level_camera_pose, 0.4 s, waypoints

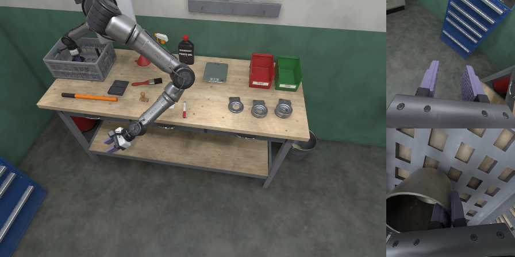R -898 1079 1490, 0 100 -2, -44 2 90, 7. L -434 955 621, -85 43 -30, -38 -13 91, 40. Base. Camera 2053, -2 80 60, 100 2 0
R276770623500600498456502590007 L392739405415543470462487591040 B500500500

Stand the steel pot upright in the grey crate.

R276770623500600498456502590032
